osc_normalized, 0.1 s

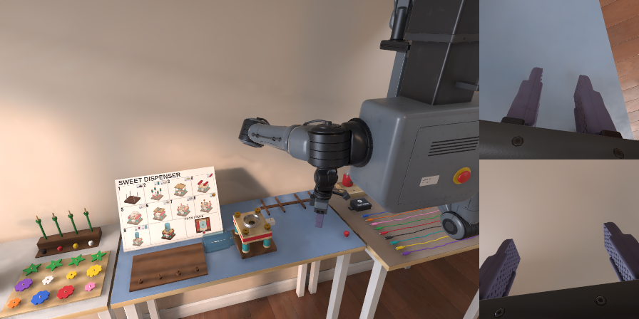R 513 -245 473, 95 6 31, 10 87 -49, 94. L 260 108 107, 0 1 -100, -85 53 0, 37. Base. Camera -555 608 845, 88 -19 -44, -22 -98 -2

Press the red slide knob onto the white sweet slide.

[0.000, 0.000, 0.000, 0.000, 0.000, 0.000, -1.00, 0.001, -0.166, -0.057, 0.000, 0.000, 0.000, 0.21, 0.000, 0.000, 0.000]
